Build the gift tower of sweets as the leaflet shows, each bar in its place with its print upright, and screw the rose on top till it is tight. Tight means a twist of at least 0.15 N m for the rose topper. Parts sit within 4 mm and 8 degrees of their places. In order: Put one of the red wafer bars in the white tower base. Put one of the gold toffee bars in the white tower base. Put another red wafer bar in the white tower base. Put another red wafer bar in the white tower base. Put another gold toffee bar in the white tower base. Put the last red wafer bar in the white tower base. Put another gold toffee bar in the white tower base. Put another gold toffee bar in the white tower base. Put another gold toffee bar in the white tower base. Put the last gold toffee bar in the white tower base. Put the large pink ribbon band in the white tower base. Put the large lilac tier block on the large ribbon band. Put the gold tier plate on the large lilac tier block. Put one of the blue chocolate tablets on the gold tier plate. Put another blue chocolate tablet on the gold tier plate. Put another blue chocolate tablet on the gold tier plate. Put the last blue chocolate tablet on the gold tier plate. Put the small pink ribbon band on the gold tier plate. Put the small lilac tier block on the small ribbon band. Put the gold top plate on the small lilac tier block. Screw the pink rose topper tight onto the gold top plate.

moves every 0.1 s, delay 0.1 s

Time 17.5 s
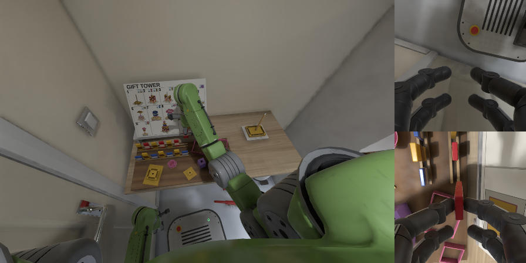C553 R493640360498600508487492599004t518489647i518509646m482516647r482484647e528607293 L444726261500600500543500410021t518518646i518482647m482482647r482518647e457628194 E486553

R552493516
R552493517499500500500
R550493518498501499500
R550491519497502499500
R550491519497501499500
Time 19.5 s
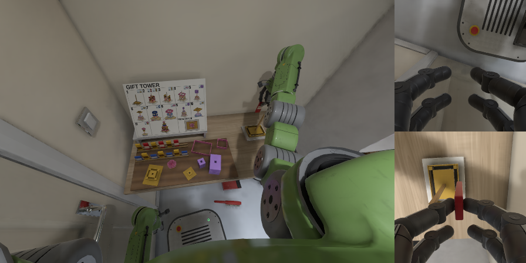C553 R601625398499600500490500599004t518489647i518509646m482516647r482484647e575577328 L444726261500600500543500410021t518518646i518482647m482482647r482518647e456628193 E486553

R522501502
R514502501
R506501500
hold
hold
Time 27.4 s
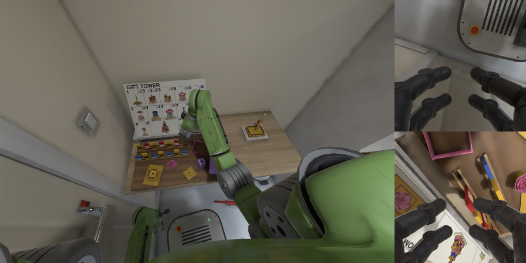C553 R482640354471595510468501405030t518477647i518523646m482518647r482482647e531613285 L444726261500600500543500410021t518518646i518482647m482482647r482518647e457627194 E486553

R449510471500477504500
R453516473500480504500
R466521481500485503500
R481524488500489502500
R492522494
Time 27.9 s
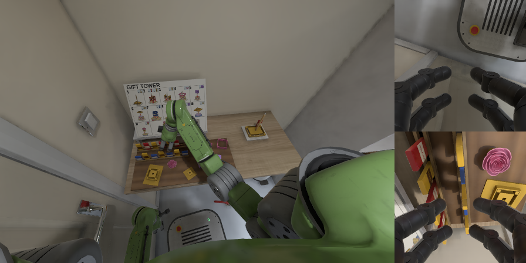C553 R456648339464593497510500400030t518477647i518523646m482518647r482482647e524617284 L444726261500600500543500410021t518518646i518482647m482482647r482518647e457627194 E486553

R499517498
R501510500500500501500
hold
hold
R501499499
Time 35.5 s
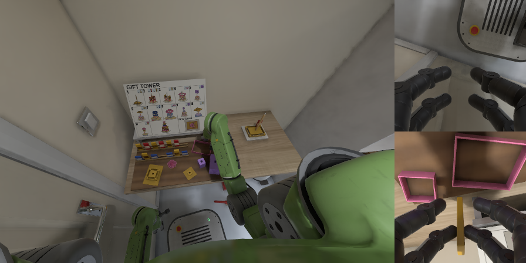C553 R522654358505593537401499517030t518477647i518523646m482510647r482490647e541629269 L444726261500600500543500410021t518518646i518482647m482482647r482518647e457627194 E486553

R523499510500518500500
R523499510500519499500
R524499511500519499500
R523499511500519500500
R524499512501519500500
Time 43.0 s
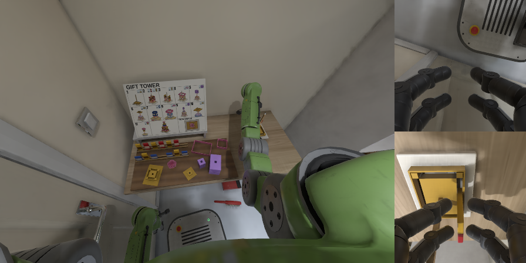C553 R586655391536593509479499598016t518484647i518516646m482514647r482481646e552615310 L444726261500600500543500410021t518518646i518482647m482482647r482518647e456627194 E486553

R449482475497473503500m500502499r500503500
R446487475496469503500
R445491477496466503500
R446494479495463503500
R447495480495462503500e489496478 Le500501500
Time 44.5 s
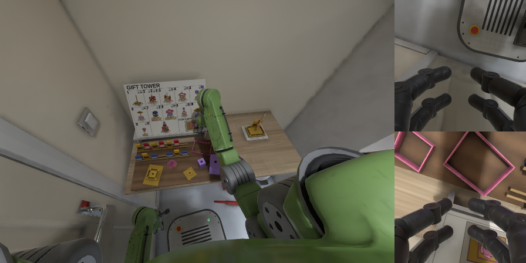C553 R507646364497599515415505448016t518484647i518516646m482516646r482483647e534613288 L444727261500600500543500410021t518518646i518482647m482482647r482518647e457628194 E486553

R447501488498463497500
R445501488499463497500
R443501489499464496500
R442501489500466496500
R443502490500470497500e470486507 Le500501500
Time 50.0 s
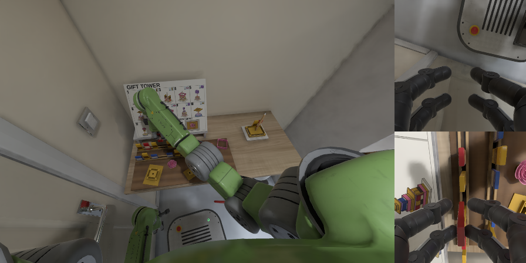C553 R452641354499600508512508401016t518484647i518516646m482511647r482490647e506597296 L444726261500600500543500410021t518518646i518482647m482482647r482518647e457628194 E486553

hold
hold
R515497497500507500500
R529495496500514500500
R537496497500518500500
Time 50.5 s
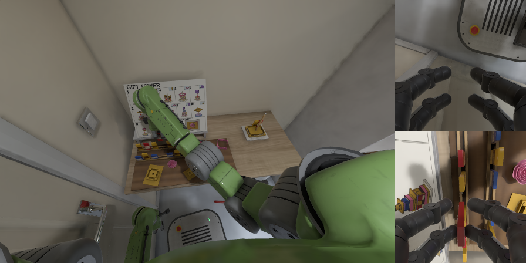C553 R456640353499600508505508400016t518484647i518516646m482511647r482490647e510598294 L445726261500600500543500410021t518518646i518482647m482482647r482518647e457628194 E486553

R539497499500519500500
R538499501499519499500
R537500502499520499500
R536500503499520499500
R535500503499519499500
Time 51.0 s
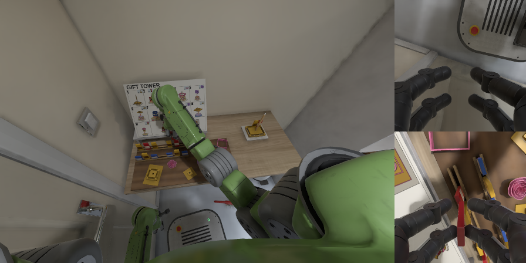C553 R475639354502600508471508405016t518484647i518516646m482511647r482490647e520601291 L444726261500600500543500410021t518518646i518482647m482482647r482518647e457628194 E486553

R534500504500519500500
R533500504500520500500
R533500505499520499500
R532500506499519499500
R531501506499519500500
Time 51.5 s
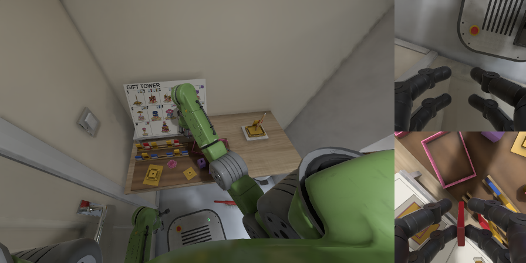C553 R493639357504600505438507421016t518484647i518516646m482511647r482490647e527603290 L444726261500600500543500410021t518518646i518482647m482482647r482518647e457628194 E486553

R530499506500519500500
R530499506500519500500
R530499507500519500500
R530500508500520499500e509498504
R529500508500519499500e509497505
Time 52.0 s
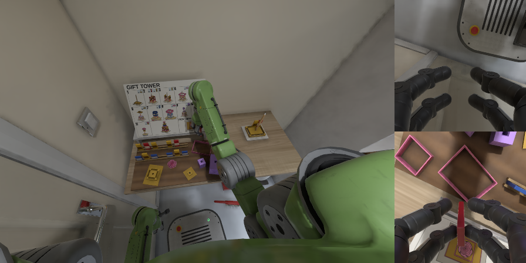C553 R509640361505600503415506448016t518484647i518516646m482511647r482490647e533603291 L444726261500600500543500410021t518518646i518482647m482482647r482518647e457628194 E486553

R528499508500519500500e509499506
R528499508500519500500e509500507
R528498509500519500500e509499508
R528498509500519500500e509497508
R528498509500519500500e509496508
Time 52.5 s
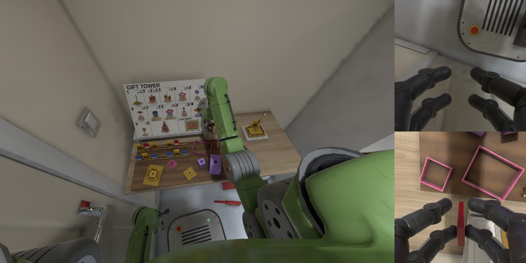C553 R524639366506600501402506482016t518484647i518516646m482511647r482490647e537603295 L444726261500600500543500410021t518518646i518482647m482482647r482518647e457628194 E486553

R527498510500519500500e509496509
R527498510501519500500e509494508 Le500501500
R527498510501519500500e510491508 Le500502500
R527497511500519500500e510492511
R528497512500519500500e510492512 Le500501500
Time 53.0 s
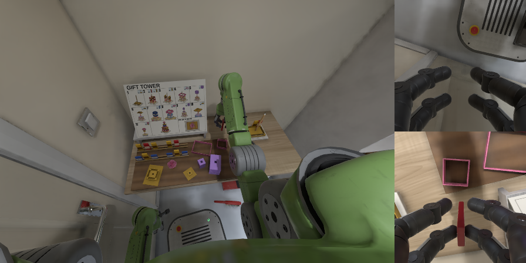C553 R539639372505600499402505518016t518484647i518516646m482511647r482490647e542599300 L444727261500600500543500410021t518518646i518482647m482482647r482518647e457628194 E486553

R528497512501519500500
R527497513501519500500
R526497513501519499500
R527496513501519499500
R527496514501519500500
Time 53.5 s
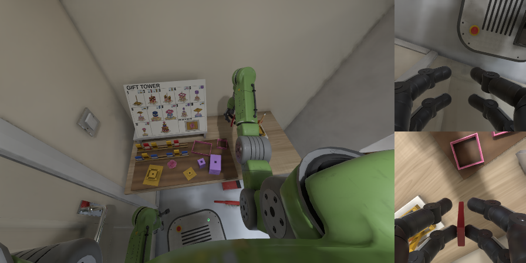C553 R554638379504600497415505552016t518484647i518516646m482511647r482490647e548597308 L444727261500600500543500410021t518518646i518482647m482482647r482518647e457629194 E486553

R527496515501519500500
R527496516501519500500
R527496517501519500500
R527497518501519500500
R527499518501519500500
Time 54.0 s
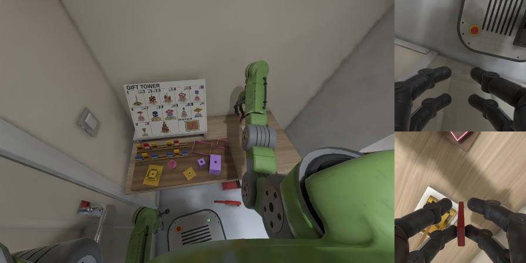C553 R569637389503600496438505579016t518484647i518516646m482511647r482490647e556595319 L444727261500600500543500410021t518518646i518482647m482482647r482518647e457629193 E486553

R527502518501519500500
R527507517502519499500
R522517510502519499500
R517527502502519500500
R510530494502516500500
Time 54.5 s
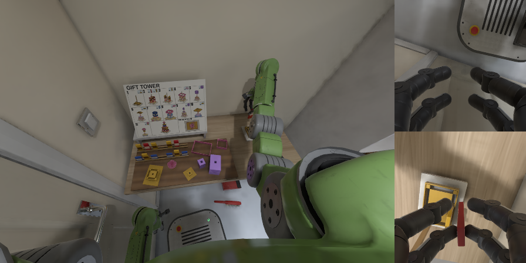C553 R582642397501600496470504595016t518484647i518516646m482511647r482490647e563597326 L444727261500600500543500410021t518518646i518482647m482482647r482518647e456628193 E486553

R504528489501512500500
R500522489501507499500
R500515492501502499500
R499508495
hold
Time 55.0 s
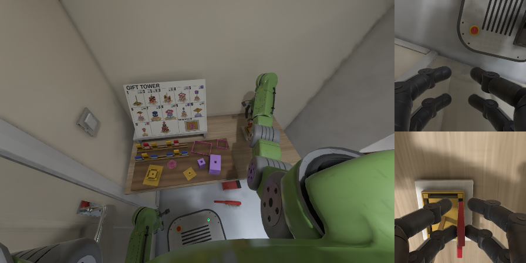C553 R584655393501600497485503599016t518484647i518516646m482511647r482490647e563606322 L444727261500600500543500410021t518518646i518482647m482482647r482518647e456629193 E486553

Re499487500 Le500497502
Re501487500
Re501487500
Re501489500
Re501490500
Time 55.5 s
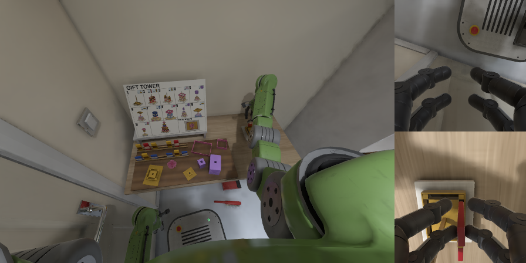C553 R584655393501600497485503599016t518484647i518516646m482511647r482490647e563605321 L444727261500600500543500410021t518518646i518482647m482482647r482518647e456628194 E486553

Re501490500
hold
R500503499501502500500
R501506499502504500500
R503505498502503500500
R504501499
hold
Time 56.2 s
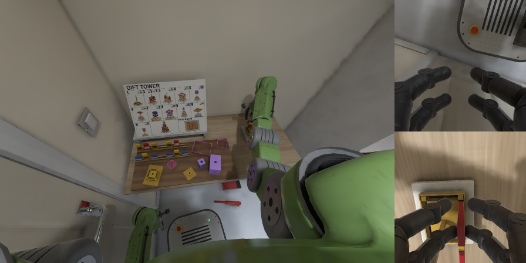C553 R585657393501600499489501599016t518484647i518516646m482511647r482490647e564607320 L444727261500600500543500410021t518518646i518482647m482482647r482518647e456628194 E486553

R500499499
R498502499
R498505499
R498507499
R499508499
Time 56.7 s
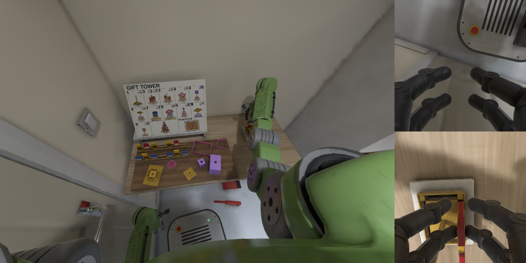C553 R585659393501600499489501599016t518484647i518516646m482511647r482490647e564608320 L444727261500600500543500410021t518518646i518482647m482482647r482518647e456628194 E486553

R499507498
R499506498
hold
hold
hold
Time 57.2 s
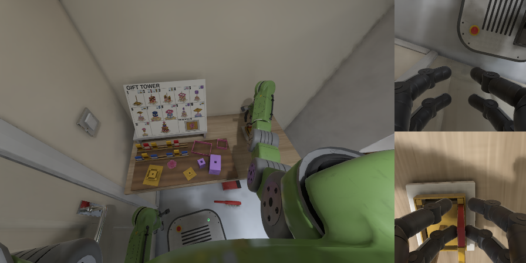C553 R585662393501600499489501599016t518484647i518516646m482511647r482490647e563609320 L444727261500600500543500410021t518518646i518482647m482482647r482518647e456628194 E486553

hold
hold
R499500499
R498500498
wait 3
Rm500508500r500492499
Rm500508499r500493499
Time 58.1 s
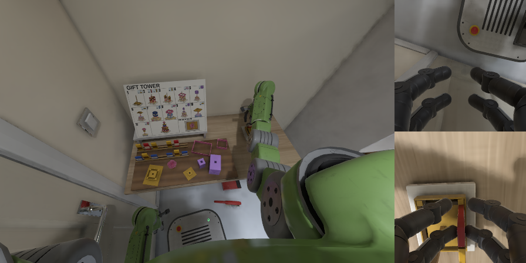C553 R585662393501600499489501599016t518484647i518516646m482511647r482490647e563609320 L444727261500600500543500410021t518518646i518482647m482482647r482518647e456628194 E486553

Rr500493499
Rr500494500
Rm500500501r500498501
Rm500498501r500500501
hold
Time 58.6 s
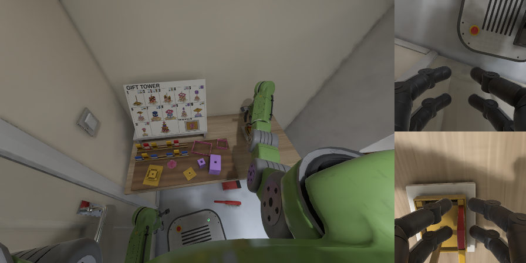C553 R585663393501600499489501599016t518484647i518516646m482519646r482482646e563609320 L444727261500600500543500410021t518518646i518482647m482482647r482518647e456628194 E486553

hold
Rr500501500
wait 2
R499484499
R496471498
R482468490
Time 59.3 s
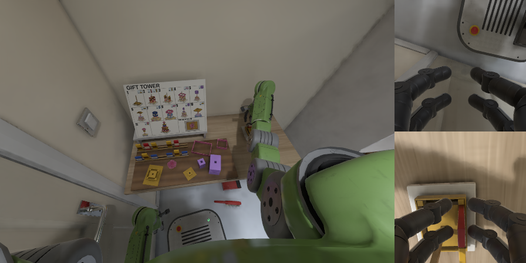C553 R585658393501600499489501599016t518484647i518516646m482516647r482484646e563607320 L444727261500600500543500410021t518518646i518482647m482482647r482518647e456628194 E486553

R465473482
R453477479
R447481478
R444486478
R443489479500499501500
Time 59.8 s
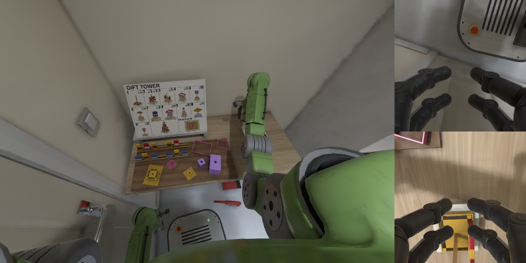C553 R564646384501600500489500599016t518484647i518516646m482516647r482484646e552609311 L444727261500600500543500410021t518518646i518482647m482482647r482518647e456628194 E486553

R443492480
R443495481500500501500
R442498481501500501500
R442499482501499501500
R441501482501499501500
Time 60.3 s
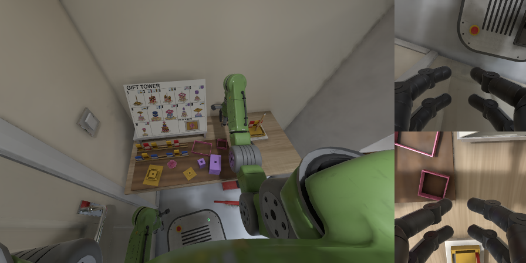C553 R533643374500600503488497599016t518484647i518516646m482516647r482484646e539610301 L444727261500600500543500410021t518518646i518482647m482482647r482518647e456628194 E486553

R442502482502500501500
R443504482502500501500
R443505483502499501500
R443507483
R444508484501500501500
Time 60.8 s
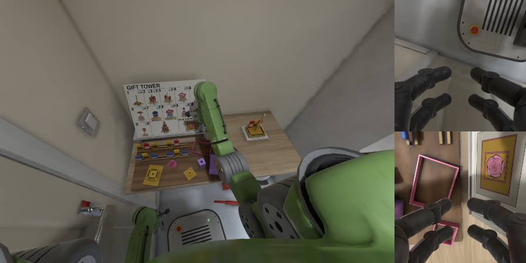C553 R501644365500600507487493599016t518484647i518516646m482516647r482484646e527615296 L444727261500600500543500410021t518518646i518482647m482482647r482518647e457628194 E486553

R446509484
R449509484
R459508486
R470508490
R485510494
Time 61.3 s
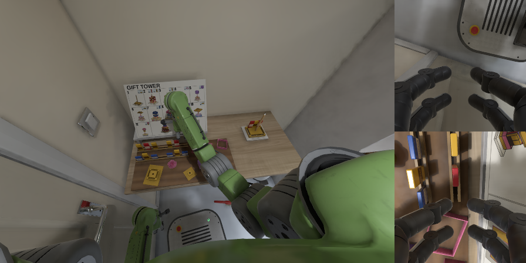C553 R475650357500600507487493599016t518484647i518516646m482516647r482484646e516619296 L444727261500600500543500410021t518518646i518482647m482482647r482518647e457628194 E486553

R496511497
R501507499
Re507484492
Re509469489
Re506483493
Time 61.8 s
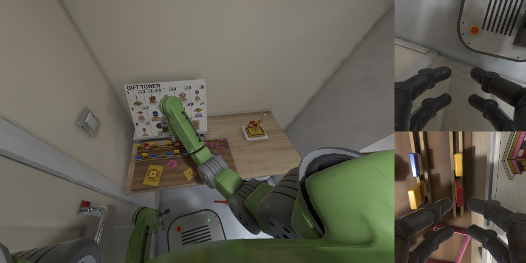C553 R473653356499600507487493599016t518484647i518516646m482516647r482484646e516622296 L444727261500600500543500410021t518518646i518482647m482482647r482518647e457628194 E486553

Re506483493
Re506482493
R502499499
hold
Re506483493
Re506482493
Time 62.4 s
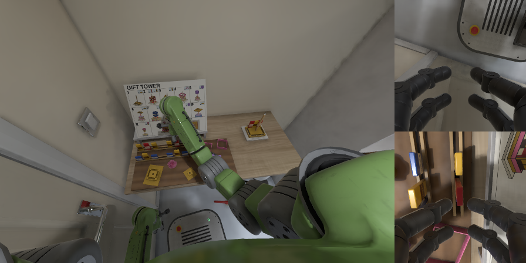C553 R473653356499600507487493599016t518484647i518516646m482516647r482484646e516622296 L444727261500600500543500410021t518518646i518482647m482482647r482518647e457628194 E486553

Re506482493
Re506482493
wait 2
R501508499501500501500
R501516499
R501518499501500500500
R501516499
R501513499
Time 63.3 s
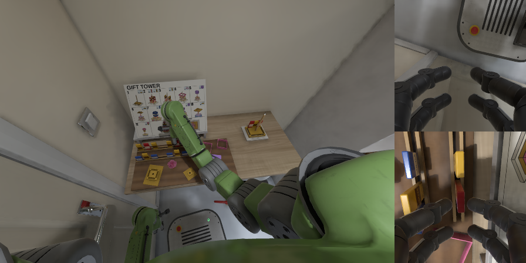C553 R473661356499600508487492599016t518484647i518516646m482516647r482484646e517626294 L444727261500600500543500410021t518518646i518482647m482482647r482518647e457628194 E486553

R501509499
R501504499
hold
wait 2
Rt500507499i500494500
hold
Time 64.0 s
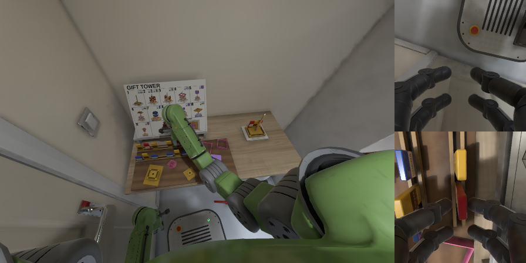C553 R473663356499600509487491599016t518484647i518516646m482516647r482484646e518628293 L444727261500600500543500410021t518518646i518482647m482482647r482518647e457628194 E486553

Rt500505500
Ri500497500
Rt500502500i500495499
Rt500504500i500493499
Rt500505499i500491498
Rt500506499i500490498
Rt500506497i500490496
Ri500489495
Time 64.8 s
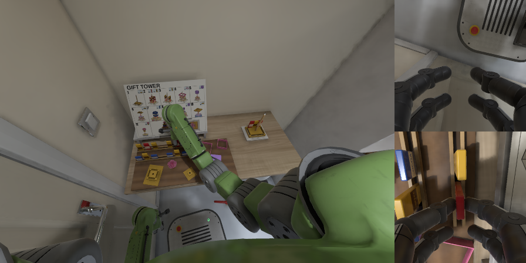C553 R473663357499600509487491599005t518490648i518510648m482516647r482484646e518628294 L444727261500600500543500410021t518518646i518482647m482482647r482518647e457628194 E486553

hold
hold
R501495499
R500489499
R500482499
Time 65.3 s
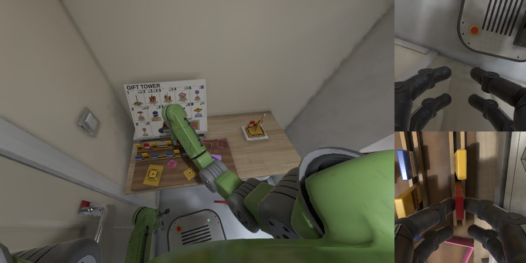C553 R473662356499600508487491599004t518489647i518510647m482516647r482484646e518627294 L444727261500600500543500410021t518518646i518482647m482482647r482518647e457628194 E486553

R500474499
R501465499
R501460499
R501466499
R501477499e501473499 Le500501500
